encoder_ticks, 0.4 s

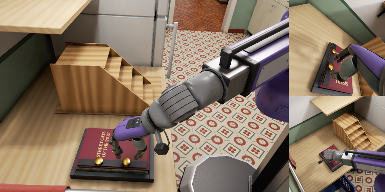R joints -56 81 49 -31 -58 57, 450 465 94, 0 -1 -100, 99 16 -1, 34, tips 15 22 122, 24 71 123, 6 71 123, -8 31 78, -18 32 70. Torso joints 699. Base. Camera 288 774 576, 29 -73 -62, -92 -40 4
1414,2970,49,1696,1387,2701,34,15,22,122,24,71,123,6,71,123,-8,31,78,-18,32,70,699,0,0,2048

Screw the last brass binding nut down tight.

1490,2965,27,1974,1547,2169,31,15,24,122,24,71,123,6,71,123,-8,31,77,-18,33,70,699,0,0,2048
